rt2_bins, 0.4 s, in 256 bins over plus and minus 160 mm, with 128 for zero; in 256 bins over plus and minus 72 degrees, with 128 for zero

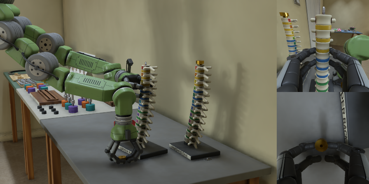R 513 -383 1, 0 0 -100, 99 10 0, 23, tips 18 -22 130, 18 17 129, -18 11 127, -18 -11 128. L 615 -297 248, 29 -94 -17, -95 -30 0, 29, tips 19 21 146, 18 -23 146, -18 -24 146, -18 23 146. Base. Camera 213 -1713 520, 25 95 -19, 97 -26 -1

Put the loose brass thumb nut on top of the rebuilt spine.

0 131 121 167 127 128 151 240 128 131 127 128 125 128 128 126 128 128 131 128 128 128 128 128 128 128 227 128 128 128 128 128 128 128 128 128 128 128 128 128 128 128
